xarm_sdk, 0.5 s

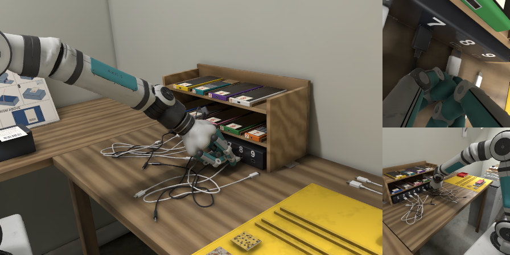R 681 -19 19, 62 -28 -73, -34 -94 7, 5, tips 0 -4 143, -21 7 91, 7 11 148, 14 2 116, 9 -9 117. Base. Camera 159 -779 459, 45 82 -34, 86 -50 -7
arm.set_servo_cartesian([681.1, -18.5, 19.4, 174.8, -42.6, -16.7])
arm.set_gripper_position(26)
arm.move_thumb(0.0, -4.0, 142.8)
arm.move_index(-20.6, 7.2, 90.5)
arm.move_middle(7.0, 10.9, 148.3)
arm.move_ring(14.3, 1.5, 115.5)
arm.move_little(9.4, -8.7, 116.7)
base.move(0.0, 0.0, 0.0)

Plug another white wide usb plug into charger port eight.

arm.set_servo_cartesian([682.5, -11.5, 18.7, 173.5, -43.5, -14.4])
arm.set_gripper_position(0)
arm.move_thumb(0.0, 1.4, 139.4)
arm.move_index(-19.8, 7.0, 92.8)
arm.move_middle(5.4, 7.5, 146.3)
arm.move_ring(13.5, -3.9, 111.5)
arm.move_little(12.1, -5.7, 112.1)
base.move(0.2, 0.0, 0.0)
